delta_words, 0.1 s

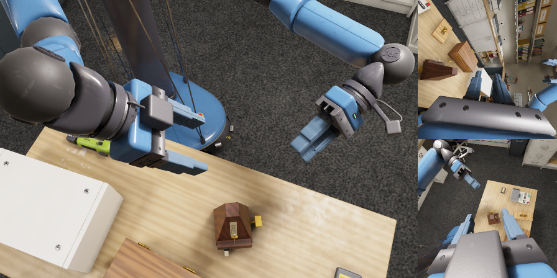R -51 451 208, 64 76 4, 6 0 -100, 64. L 139 614 266, -73 34 -59, -48 -87 8, 27. Camera 1062, -6 90 43, 100 7 0

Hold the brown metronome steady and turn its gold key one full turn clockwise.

R down 2 L down 2 away 1 tipaway 0
